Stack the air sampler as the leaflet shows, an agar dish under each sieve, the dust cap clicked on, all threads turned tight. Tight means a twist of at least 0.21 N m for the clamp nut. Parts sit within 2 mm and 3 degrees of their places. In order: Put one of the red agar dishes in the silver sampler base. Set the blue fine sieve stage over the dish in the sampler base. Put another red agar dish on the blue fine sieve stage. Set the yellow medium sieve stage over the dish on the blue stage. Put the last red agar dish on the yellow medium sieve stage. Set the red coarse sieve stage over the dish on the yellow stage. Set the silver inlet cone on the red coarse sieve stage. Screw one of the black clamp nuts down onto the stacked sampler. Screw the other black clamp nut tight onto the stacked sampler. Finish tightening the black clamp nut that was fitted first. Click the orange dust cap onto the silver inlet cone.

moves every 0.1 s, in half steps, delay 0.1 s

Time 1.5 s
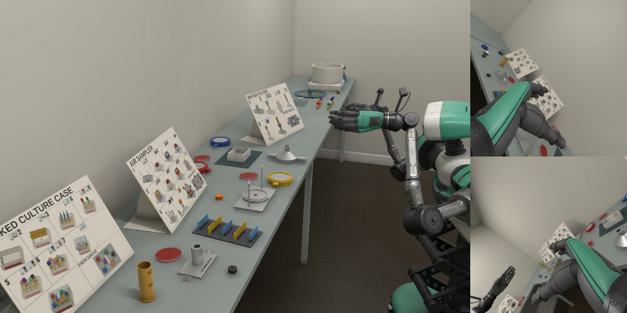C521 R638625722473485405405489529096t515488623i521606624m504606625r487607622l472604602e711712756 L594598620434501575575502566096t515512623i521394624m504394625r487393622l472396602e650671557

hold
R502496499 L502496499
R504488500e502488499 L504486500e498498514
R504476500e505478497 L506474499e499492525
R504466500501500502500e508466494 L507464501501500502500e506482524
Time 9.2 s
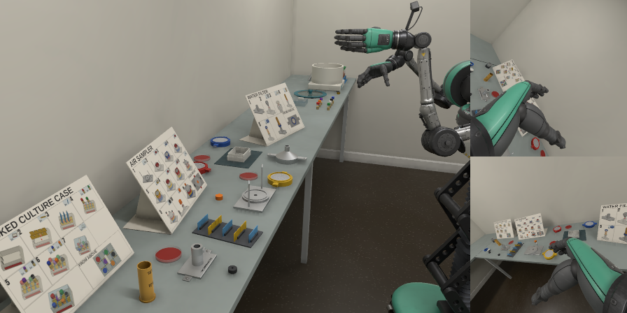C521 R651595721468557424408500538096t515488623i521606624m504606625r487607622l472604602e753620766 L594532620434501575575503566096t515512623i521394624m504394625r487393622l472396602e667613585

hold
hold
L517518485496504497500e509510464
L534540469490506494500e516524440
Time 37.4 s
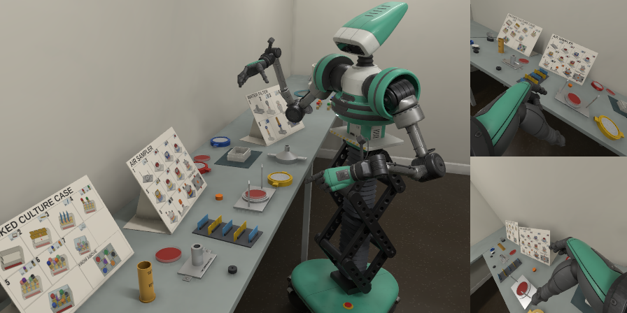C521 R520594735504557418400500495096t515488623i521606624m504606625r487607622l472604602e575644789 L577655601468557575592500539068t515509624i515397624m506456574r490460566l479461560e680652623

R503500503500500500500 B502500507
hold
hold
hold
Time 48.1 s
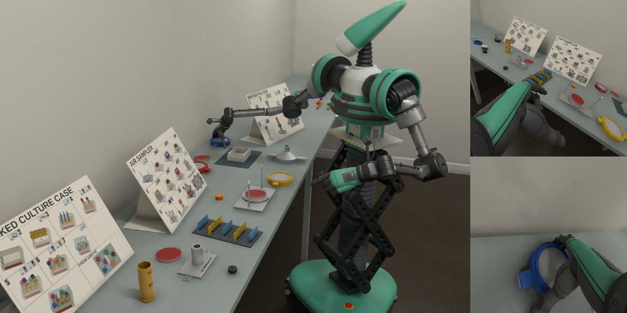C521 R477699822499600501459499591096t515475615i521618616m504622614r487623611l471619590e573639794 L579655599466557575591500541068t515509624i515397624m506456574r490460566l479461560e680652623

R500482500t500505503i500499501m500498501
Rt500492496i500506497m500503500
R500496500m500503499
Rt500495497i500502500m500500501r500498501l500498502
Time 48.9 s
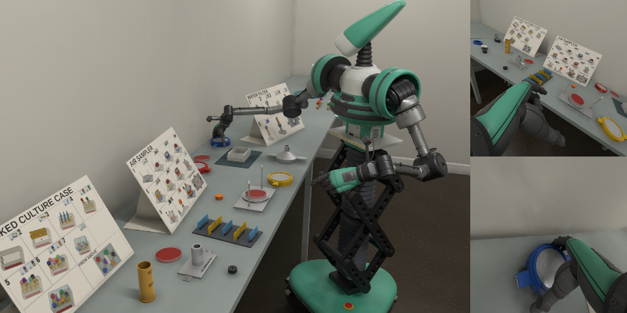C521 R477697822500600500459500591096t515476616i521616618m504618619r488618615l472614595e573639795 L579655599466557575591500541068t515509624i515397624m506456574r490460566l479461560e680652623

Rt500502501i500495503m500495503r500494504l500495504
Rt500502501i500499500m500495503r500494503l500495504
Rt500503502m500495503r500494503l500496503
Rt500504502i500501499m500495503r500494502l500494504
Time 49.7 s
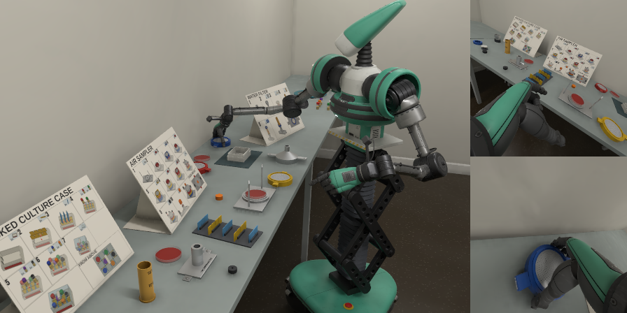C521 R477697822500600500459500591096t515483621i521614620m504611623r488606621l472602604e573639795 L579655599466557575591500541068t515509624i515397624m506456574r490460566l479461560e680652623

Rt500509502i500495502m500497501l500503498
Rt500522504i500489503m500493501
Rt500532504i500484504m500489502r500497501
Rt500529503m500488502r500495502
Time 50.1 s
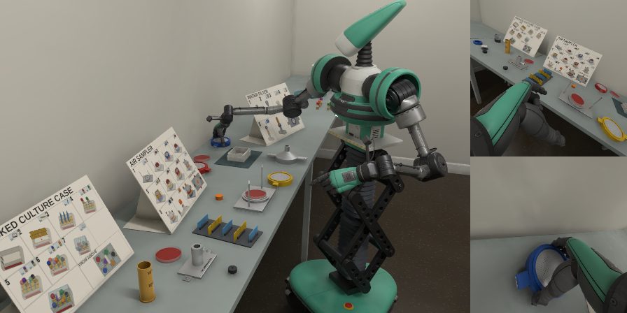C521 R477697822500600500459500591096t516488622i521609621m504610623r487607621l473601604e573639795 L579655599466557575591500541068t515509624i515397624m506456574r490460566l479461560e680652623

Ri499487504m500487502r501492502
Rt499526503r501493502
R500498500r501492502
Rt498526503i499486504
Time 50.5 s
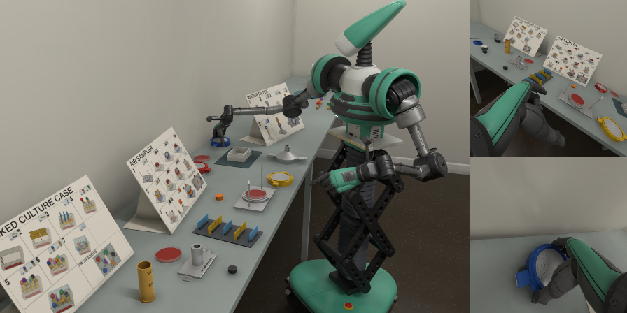C521 R477697822500600500459500591096t516490623i521610621m504610623r487607621l473601604e573639795 L579655599466557575591500541068t515509624i515397624m506456574r490460566l479461560e680652623

R500496500
R500494500
R500494500
R500492500t497527502m501486502
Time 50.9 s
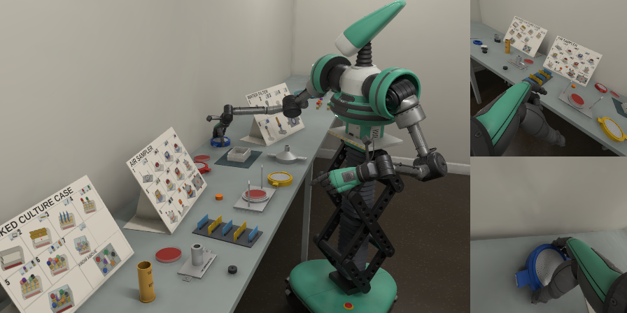C521 R477697822500600500459500591096t516489623i521610621m503611623r487607621l473601604e573639795 L579655599466557575591500541068t515509624i515397624m506456574r490460566l479461560e680652623

R500488500
R500486500t496526502r502492502
R500490500
R500492500
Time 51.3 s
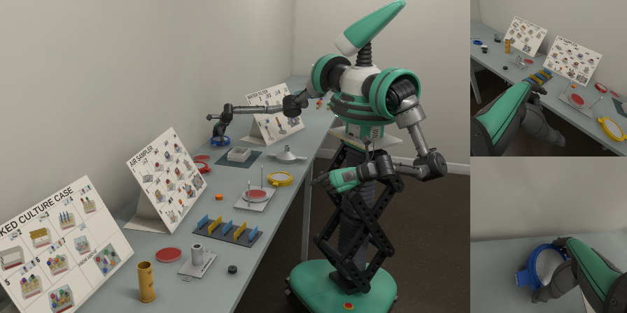C521 R477695822500600500459500591096t516490623i521611621m504611623r487608621l473602604e573639796 L579655599466557575591500541068t515509624i515397624m506456574r490460566l479461560e680652623

Rt495525502r502491502
hold
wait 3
Rt494525502i499484504m502485502
hold
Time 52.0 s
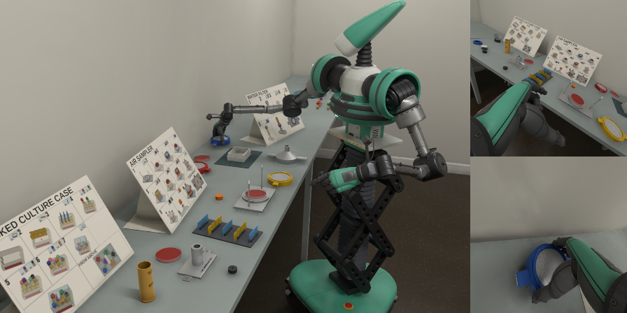C521 R477694822500600500459500591096t516490623i521611621m504611623r487608621l473602604e573638796 L579655599466557575591500541068t515509624i515397624m506456574r490460566l479461560e680652623

hold
hold
hold
hold
Rt497524502i498485504r502490502
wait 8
Rt498523502m500484502
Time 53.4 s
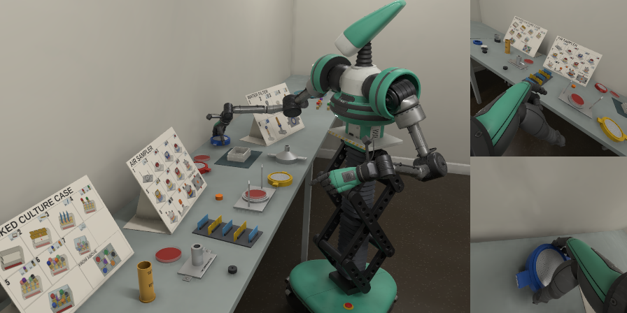C521 R477694822500600500459500591096t514489623i521610621m505611623r487608621l472603603e573638796 L579655599466557575591500541068t515509624i515397624m506456574r490460566l479461560e680652623

hold
hold
hold
hold
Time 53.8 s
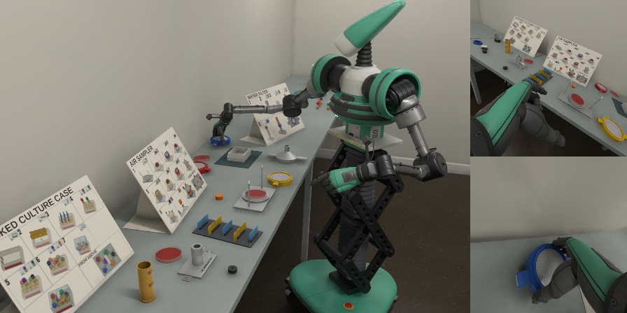C521 R477694822500600500459500591096t515489623i521610621m504611623r487608621l472603603e573638796 L579655599466557575591500541068t515509624i515397624m506456574r490460566l479461560e680652623

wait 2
R502484499
R501468497
R502450495500498500500
R502436487500496500500
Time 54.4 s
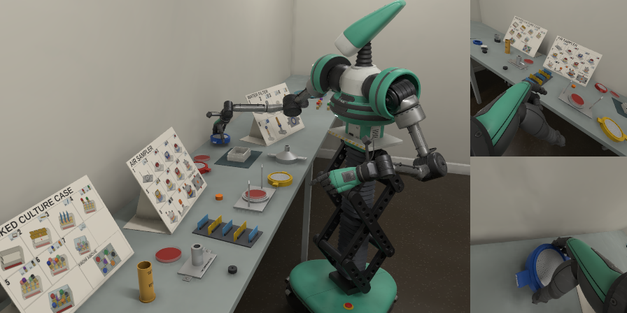C521 R477690822500600500459500591096t515489623i521610621m504611623r487607621l472603603e573638797 L579655599466557575591500541068t515509624i515397624m506456574r490460566l479461560e680652623

R504424478500492500500
R507416467499488498500
R511416456499484498500
R512420446500480500500e510488519
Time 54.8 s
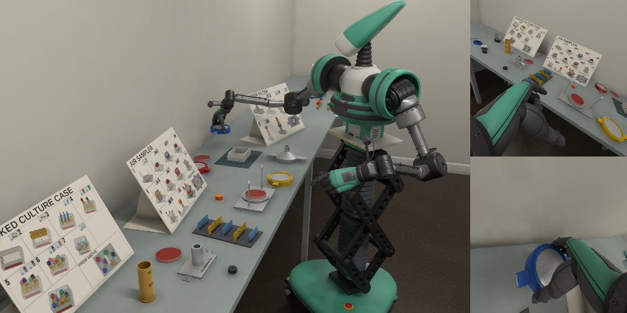C521 R478674817500600500453500588096t515489623i521610621m504611623r487607621l472603603e575636800 L579655599466557575591500541068t515509624i515397624m506456574r490460566l479461560e680652623

R515426438500478500500t496522502m501484502e509488518
R518434432499476498500
R518440427499474498500
R518446423499472498500
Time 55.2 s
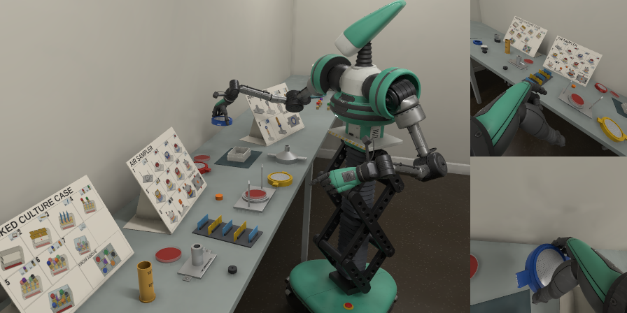C521 R482659803500600500440500580096t515489623i521610621m504611623r487607621l472603603e577634803 L579655599466557575591500541068t515509624i515397624m506456574r490460566l479461560e680652623

R521452419500470500500
R522456416500470500500
R524462415499472498500
R523464414499470498500
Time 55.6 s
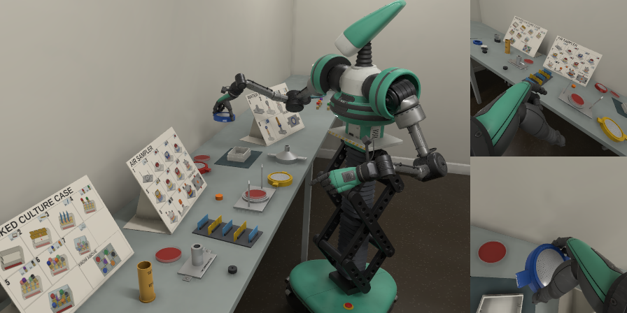C521 R486650786499600500424499565096t515489623i521610621m504611623r487607621l472603603e577634803 L579655599466557575591500541068t515509624i515397624m506456574r490460566l479461560e680652623

R522470412499470498500e487494496
R522474412499470498500
R523476411499470498500
R523480409497470499500t495521502i498484504r502489503
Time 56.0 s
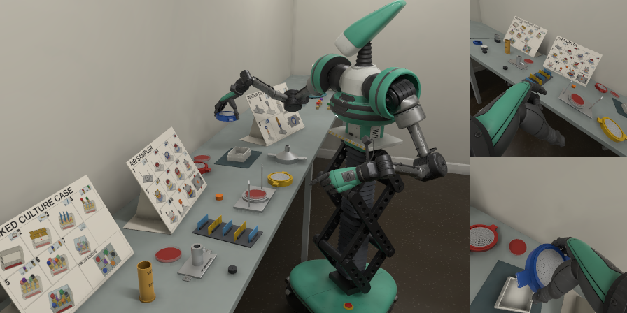C521 R491643768500600501412500547096t515489623i521610621m504611623r487607621l472603603e574633802 L579655599466557575591500541068t515509624i515397624m506456574r490460566l479461560e680652623

R524484408498472501500
R524486408500472500500
R523488411499472498500
R523492411499472498500
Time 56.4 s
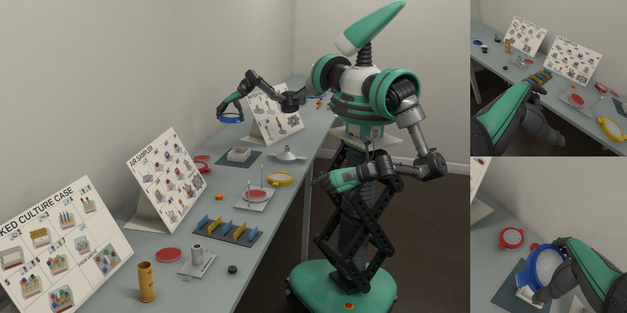C521 R496640748500600501404500527096t515489623i521610621m504611623r487607622l472603603e570634798 L579655599466557575591500541068t515509624i515397624m506456574r490460566l479461560e680652623

R524496408497472499500
R524496408498472501500
R523500409500474500500
R523502411500474500500
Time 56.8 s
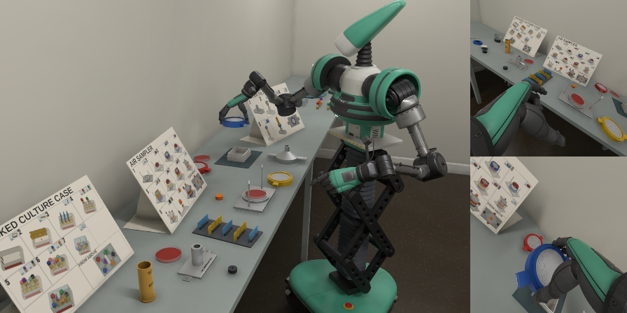C521 R501639728500600500400500507096t515489623i521610621m504611623r487607622l472603603e564636790 L579655599466557575591500541068t515509624i515397624m506456574r490460566l479461560e680652623

R523506411499474498500
R525508410497476499500
R524510408497476499500
R523514411500478500500
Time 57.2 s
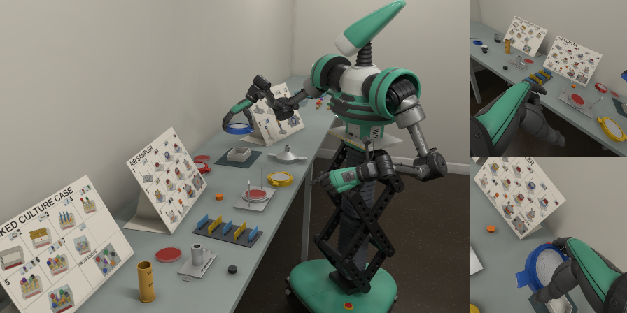C521 R506641709500600500401500488096t515489623i521610621m504611623r487607622l472603603e559638780 L579655599466557575591500541068t515509624i515397624m506456574r490460566l479461560e680652623

R523518411500478500500
R523520411498480501500e489506454
R523524414498482501500
R522526416500482500500
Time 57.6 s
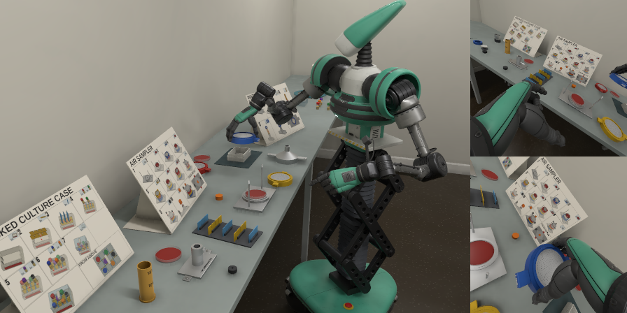C521 R511645689500600500404500473096t514489623i521610621m504611623r487607622l472603603e556640769 L579655599466557575591500541068t515509624i515397624m506456574r490460566l479461560e680652623

R524532415499484498500
R523536418497488499500
R522542421498490501500
R521546424498492501500t497521502m501484502r502489502
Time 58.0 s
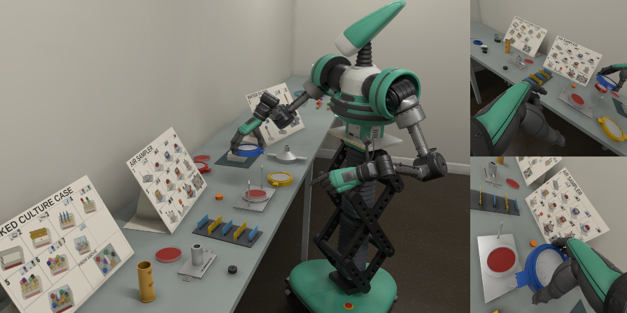C521 R515652671500600500407500462096t514489623i521610621m504611623r487607622l472603603e556642757 L579655599466557575591500541068t515509624i515397624m506456574r490460566l479461560e680652623

R520554426
R518560432500498500500
R517568442
R515574451
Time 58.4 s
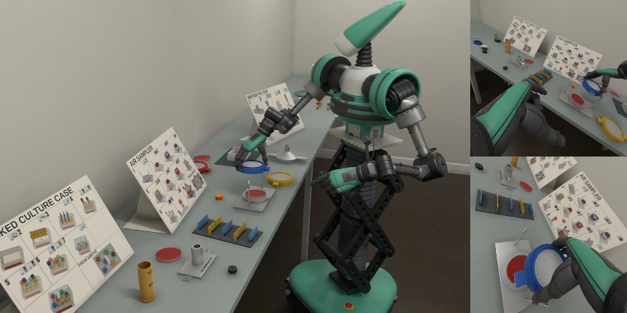C521 R519664655500600500409500459093t513496624i520604623m504604625r488602623l472603603e559644747 L579655599466557575591500541068t515509624i515397624m506456574r490460566l479461560e680652623

R511578465t504532497i501481502m499484499r499501499l500497501e518512482
R508572476t505536493i501474499m499478498l500493504e513510491
R503552489t502509500i502497500m499499500r498502498l500497502
R501524497t500498502i501502500m500502501r499499499l500496502
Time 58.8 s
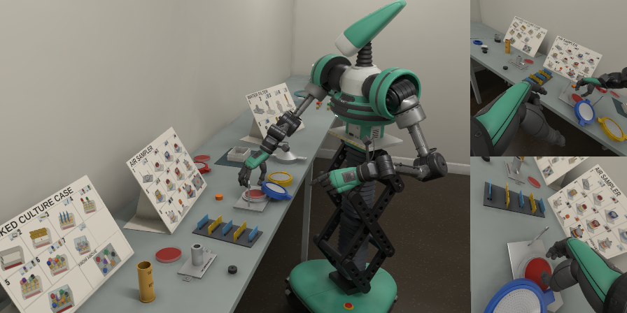C521 R521679648500600501409501459027t516536621i520576625m504580624r488599623l473597606e562646741 L579655599466557575591500541068t515509624i515397624m506456574r490460566l479461560e680652623

Rt499494503i501500500m500499501r500497499l500496502
Rt500501501i500495500m500495500r500496500l500496502
Rt500502500i500495500m500495500r500495500l500496502
R500500500t500503500i500495500m500495500r500495500l500496501
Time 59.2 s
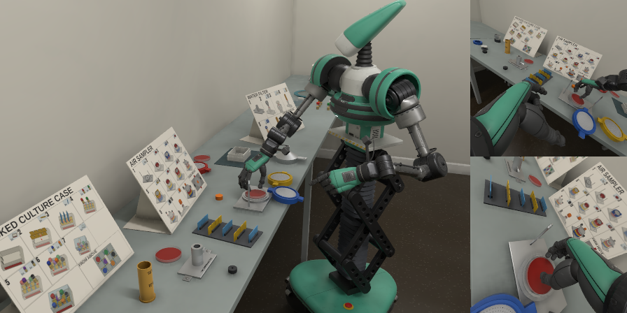C521 R521681648500600500409500459035t515530625i521578625m504581625r488595622l473593608e563647741 L579655599466557575591500541068t515509624i515397624m506456574r490460566l479461560e680652623

Ri500495500m500495500r500495500l500495501
Ri500495500m500495500r500495500l500496500
Rt500502500i500495500m500495500r500495500l499499499
Ri500495500m500495500r500495500l499502499
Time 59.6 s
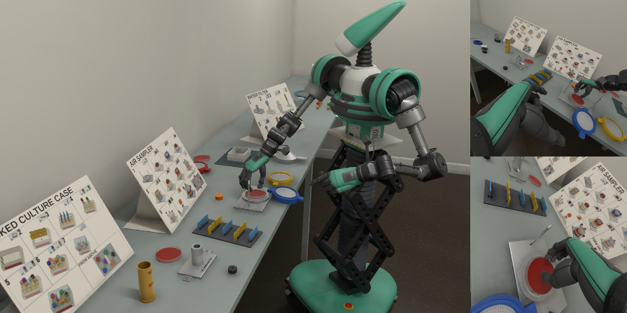C521 R521681647500600500409500459025t515532625i521571625m504574625r488588622l474583611e563647741 L579655599466557575591500541068t515509624i515397624m506456574r490460566l479461560e680652623

Rt500503500i500495500m500495500r500495500l499503498
Rt500503500i500495500m500495500r500495500l499503498
Rt500503500i500495500m500495500r500495500l499503498
Rt500504500i500495500m500495500r500495500l499508498
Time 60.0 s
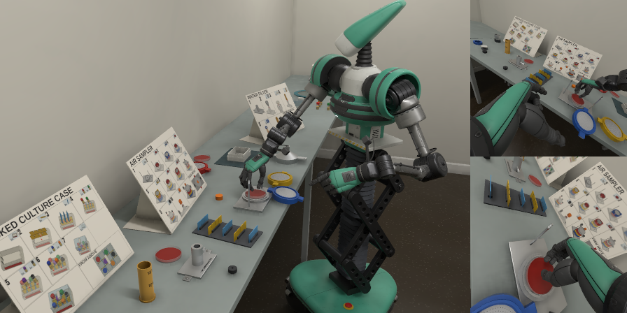C521 R521681647500600500409500459015t515536625i521564625m504567625r488581622l474582611e563647741 L579655599466557575591500541068t515509624i515397624m506456574r490460566l479461560e680652623

Ri500495500m500495500r500495500
Rt500504500i500495500m500495500r500495500
Rt500504500i500494500m500495500r500495500
Rt500504500i500494500m500495500r500495500
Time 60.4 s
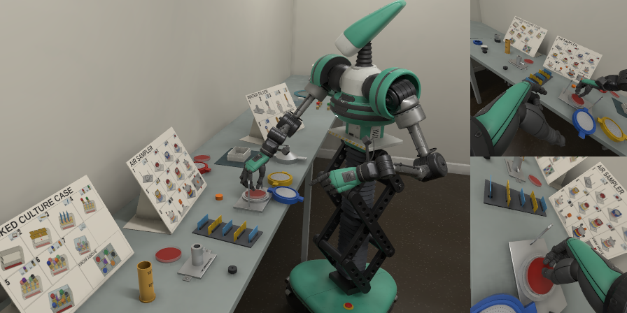C521 R521681647500600500409500459006t515540625i521559626m504562625r488576622l473590609e563647741 L579655599466557575591500541068t515509624i515397624m506456574r490460566l479461560e680652623

Ri500494500m500495500r500495500
Ri500494500m500495500r500495500
Rm500494500r500495500
Rm500494500r500495500
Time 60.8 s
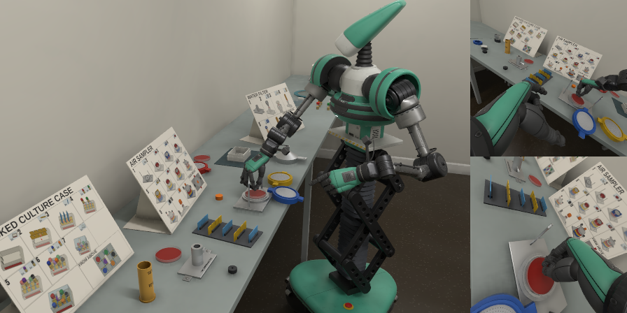C521 R521681647500600500409500459000t515542625i521553626m504555626r488569622l473590609e563647741 L579655599466557575591500541068t515509624i515397624m506456574r490460566l479461560e680653623

Rt501510496i499493497m500498498r500492500
Rt501506498i499496498m500501499r500488500
Rr500486500
hold
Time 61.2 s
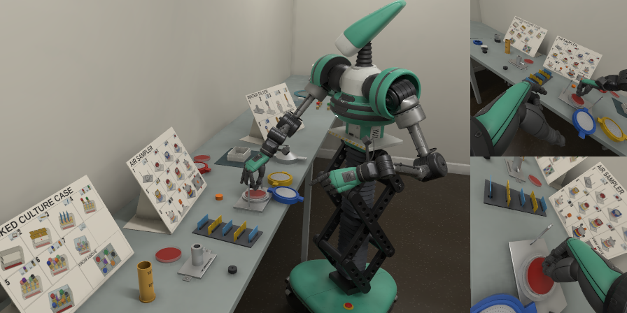C521 R521681648500600500409500459000t514543624i521552626m504553625r488558622l472590609e563647741 L579655599466557575591500541068t515509624i515397624m506456574r490460566l479461560e680653623

hold
Rm500499500
Ri500496499
Rt501504498
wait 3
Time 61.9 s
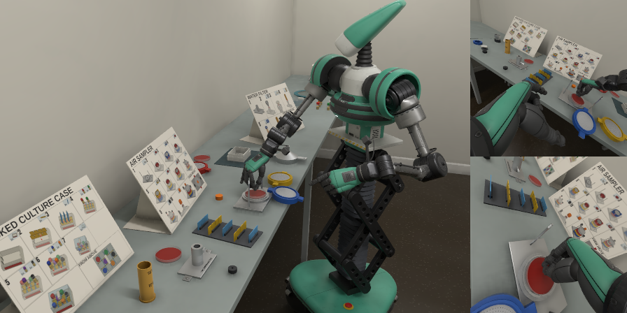C521 R521681647500600500409500459000t514543624i521552626m504553625r488551622l472590609e563647741 L579655599466557575591500541068t515509624i515397624m506456574r490460566l479461560e680653623

hold
Ri500497499
hold
hold
hold
hold
hold
hold
hold
hold
hold
hold
hold
hold
hold
hold
hold
hold
hold
Rt501503499
hold
hold
hold
hold
hold
hold
hold
hold
hold
hold
hold
hold
Rt501504499
hold
hold
hold
hold
hold
hold
hold
hold
hold
hold
hold
hold
hold
hold
hold
hold
hold
hold
hold
hold
hold
hold
hold
hold
hold
hold
hold
hold
hold
hold
hold
hold
hold
hold
hold
hold
hold
hold
hold
Rt500503499
hold
hold
hold
hold
hold
hold
Rt501504499
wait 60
Rt501503499
hold
hold
hold
hold
hold
hold
hold
hold
hold
hold
hold
hold
hold
hold
hold
hold
hold
hold
hold
hold
hold
hold
hold
hold
hold
hold
hold
hold
hold
hold
hold
hold
hold
hold
hold
hold
hold
hold
hold
hold
hold
hold
hold
hold
hold
hold
hold
Rt501504499
hold
hold
hold
hold
hold
hold
hold
hold
hold
hold
hold
hold
hold
hold
R503498501500498500500
R515494499500490500500t500494501i500506501m500509502r499507502l500504499
R529492499503482501500t499467503i503535503m499537503r496535503l500512495
R532490501503474501500t500438494i501562493m500557495r497562494l496525485
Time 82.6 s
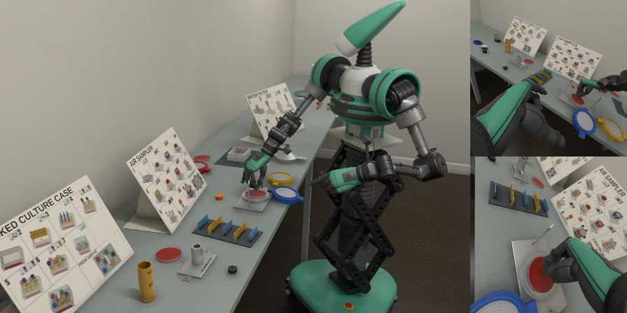C521 R524680647500600500411500454003t514539625i522556627m504559626r487555623l472592608e563647742 L579655599466557575591500541068t515509624i515397624m506456574r490460566l479461560e680653623

R528492501503468501500t499439488i499555488m500556487r499556489l497525484
R523494501503466501500t499460486i497532487r500535488
R519496501503466501500i499516491r503514493l502507494
R519496501502464499500t502495497i500511493r503507496
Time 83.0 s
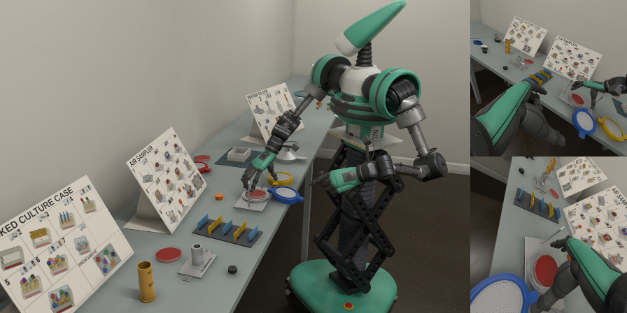C521 R529679648498600503424501435096t513473615i521615620m504621616r485619614l469618592e562647746 L579655599466557575591500541068t515509624i515397624m506456574r490460566l479461560e680653623

R517496502502464499500t502499499i500508494r502503498
R517496502503466501500i500507494
R515498503503468501500i500505495
R517498502502466499500i500504496e486488516
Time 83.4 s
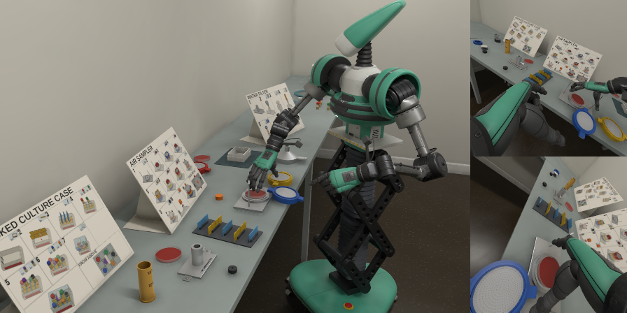C521 R533678648496600505443502418096t515471613i521622616m504622615r488623611l471618591e560646750 L579655599466557575591500541068t515509624i515397624m506456574r490460566l479461560e680653623

R515498503502466499500i500504496e484486517
R515498503503466501500i500504496
R515500503503466501500i501504496
R516500505503466501500i501503496
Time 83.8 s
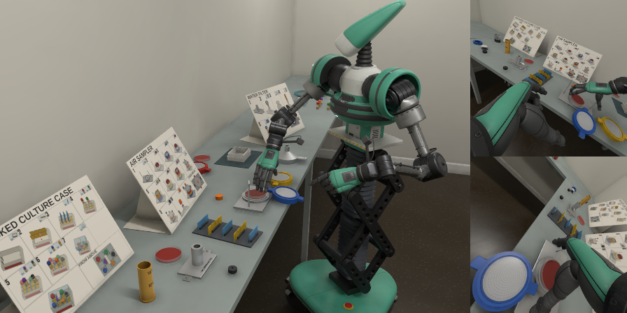C521 R537678649494600506466504406096t515471613i521622616m504622615r488623611l471618591e557643753 L579655599466557575591500541068t515509624i515397624m506456574r490460566l479461560e680653623

R516498505502466499500
R518500504502466499500
R518500504503466501500i500498500
R518500504503466501500
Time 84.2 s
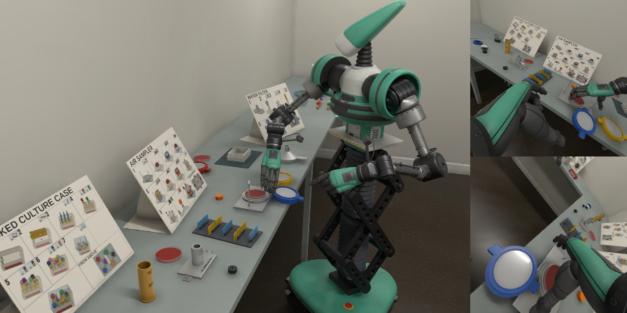C521 R540679650491599506491506401096t515471613i522625612m504622615r488623611l471618591e555641755 L579655599466557575591500541068t515509624i515397624m506456574r490460566l479461560e680652623

R519500506503466501500
R520502508502466499500
R523502509502466499500
R523504510503466501500
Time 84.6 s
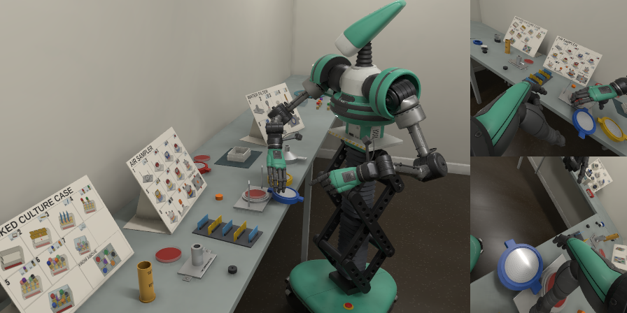C521 R544679651489599506517508402096t515471613i521622613m504622615r488623611l471618591e554639755 L579655599466557575591500541068t515509624i515397624m506456574r490460566l479461560e680653623

R529504512503468501500
R532504513503472501500
R530506514502480499500
R522506511502488499500
